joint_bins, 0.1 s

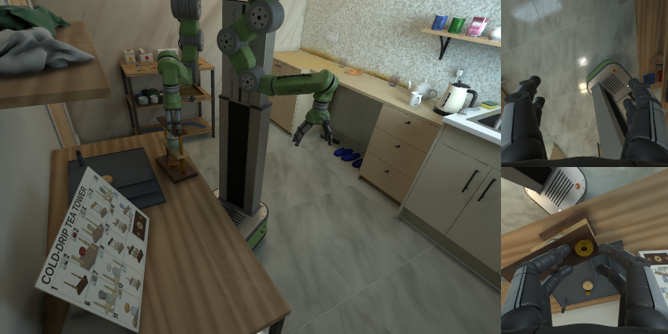R joints -31 -26 57 87 106 164 92, 366 -28 263, 0 0 -100, 71 70 0, 41, tips 18 -28 147, 18 29 147, -18 27 146, -18 -27 146. L joints 96 -54 78 82 50 -134 86, 53 464 237, 0 0 -100, 67 -74 0, 126, tips 18 74 147, 18 -74 147, -18 -74 147, -18 74 147. Torso joints 843. Base. Camera 1074 766 791, -71 -42 -57, -54 84 7

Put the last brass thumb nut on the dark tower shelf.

130 118 153 114 128 128 126 83 128 128 128 128 128 128 128 128 128 128 128 128 128 128 128 128 128 128 128 255 128 128 128 128 128 128 128 128 128 128 128 128 128 128 128 128
